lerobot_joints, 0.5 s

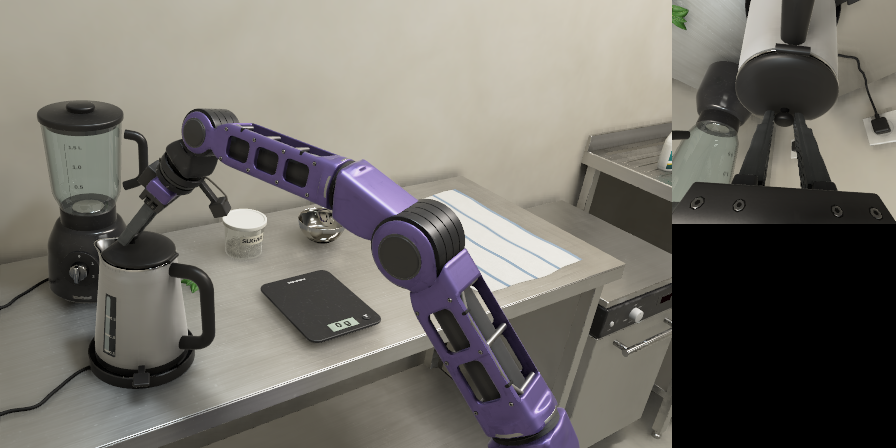R joints 22 36 -2 52 13 58 -22, 701 -250 243, 57 -6 -82, 9 100 -1, 23. Torso joints 46. Camera 233 647 775, 14 -88 -45, -98 -20 9
{"j1.pos": 22.4, "j2.pos": 36.2, "j3.pos": -1.9, "j4.pos": 52.1, "j5.pos": 12.9, "j6.pos": 58.4, "j7.pos": -22.3, "grip.pos": 29, "t1.pos": 45.7}

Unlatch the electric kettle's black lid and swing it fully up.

{"j1.pos": 23.1, "j2.pos": 33.5, "j3.pos": -1.4, "j4.pos": 54.9, "j5.pos": 13.7, "j6.pos": 56.6, "j7.pos": -23.0, "grip.pos": 23, "t1.pos": 45.7}
